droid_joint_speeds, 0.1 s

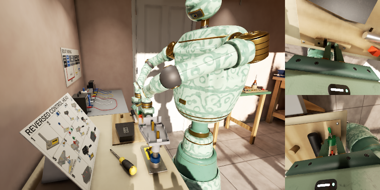R joints 24 74 -64 120 72 -76 -14, 271 -352 26, 0 0 -100, -100 5 0, 23. L joints 75 -15 -117 76 98 -77 -70, 311 -122 32, 0 0 -100, -17 -98 0, 11. Torso joints 407. Base. Camera 635 599 455, -37 -89 -28, -92 38 -1

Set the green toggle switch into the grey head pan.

[0.00, 0.00, 0.00, 0.00, 0.00, 0.00, 0.00, 1.00, 0.00, 0.00, 0.00, 0.00, 0.00, 0.00, 0.00, 1.00, 0.000, 0.000, 0.000, 0.00]
